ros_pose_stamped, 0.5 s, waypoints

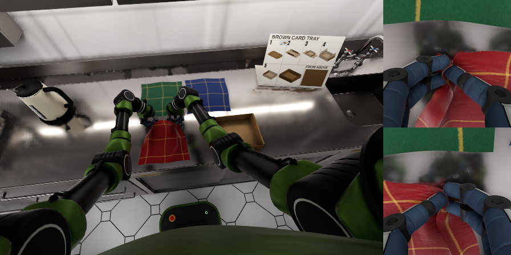R 620 2 16, 1 1 -100, -4 -100 -1, 0, tips 0 -8 144, 12 5 146, -12 4 145. L 627 149 16, 0 0 -100, -5 -100 0, 0, tips 0 6 144, 12 -6 145, -12 -7 144. Base. Camera 99 -9 873, 48 -7 -88, -15 -99 0
right_pose: {position: {x: 0.6203, y: 0.0022, z: 0.0162}, orientation: {x: -1.000, y: 0.021, z: -0.003, w: 0.004}}
right_gripper: {position: 0.0000}
right_thumb: {thumb_x: 0.0000, thumb_y: -0.0076, thumb_z: 0.1439}
right_index: {index_x: 0.0115, index_y: 0.0045, index_z: 0.1457}
right_middle: {middle_x: -0.0115, middle_y: 0.0039, middle_z: 0.1450}
left_pose: {position: {x: 0.6272, y: 0.1491, z: 0.0164}, orientation: {x: 1.000, y: -0.026, z: 0.001, w: 0.002}}
left_gripper: {position: 0.0000}
left_thumb: {thumb_x: 0.0000, thumb_y: 0.0060, thumb_z: 0.1438}
left_index: {index_x: 0.0115, index_y: -0.0060, index_z: 0.1450}
left_middle: {middle_x: -0.0115, middle_y: -0.0065, middle_z: 0.1444}
base: {forward: 0.0000, left: 0.0000, turn_left: 0.000}

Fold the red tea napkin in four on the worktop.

right_pose: {position: {x: 0.6220, y: -0.0092, z: 0.0138}, orientation: {x: -1.000, y: 0.022, z: -0.002, w: 0.001}}
right_gripper: {position: 0.0673}
right_thumb: {thumb_x: 0.0000, thumb_y: -0.0430, thumb_z: 0.1449}
right_index: {index_x: 0.0115, index_y: 0.0426, index_z: 0.1459}
right_middle: {middle_x: -0.0115, middle_y: 0.0419, middle_z: 0.1458}
left_pose: {position: {x: 0.6298, y: 0.1600, z: 0.0137}, orientation: {x: 1.000, y: -0.025, z: 0.000, w: 0.002}}
left_gripper: {position: 0.0590}
left_thumb: {thumb_x: 0.0000, thumb_y: 0.0360, thumb_z: 0.1452}
left_index: {index_x: 0.0115, index_y: -0.0408, index_z: 0.1460}
left_middle: {middle_x: -0.0115, middle_y: -0.0402, middle_z: 0.1459}
base: {forward: 0.0001, left: 0.0001, turn_left: 0.000}
